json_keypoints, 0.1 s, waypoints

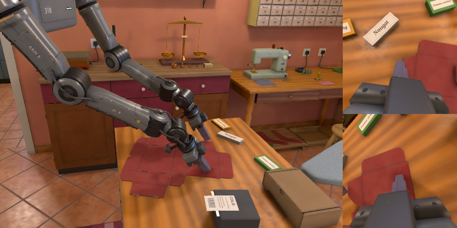R 622 -58 24, 54 19 -82, -1 -97 -24, 0. L 620 153 39, 53 1 -85, -1 -100 -1, 0. Base. Camera 596 -900 624, -12 90 -42, 99 14 2
{"right": {"points": [557.2, -81.4, 122.1, 622.4, -48.3, 26.4, 622.3, -67.7, 21.7]}, "left": {"points": [557.0, 152.0, 141.1, 620.3, 143.0, 39.1, 620.4, 163.0, 39.3]}, "base": [0.0, 0.0, 0.000]}

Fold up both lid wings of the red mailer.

{"right": {"points": [555.5, -79.2, 117.5, 619.4, -47.0, 20.7, 619.2, -66.4, 16.1]}, "left": {"points": [556.1, 133.2, 157.1, 619.5, 123.3, 55.2, 619.5, 143.3, 55.2]}, "base": [-0.3, 0.4, 0.000]}
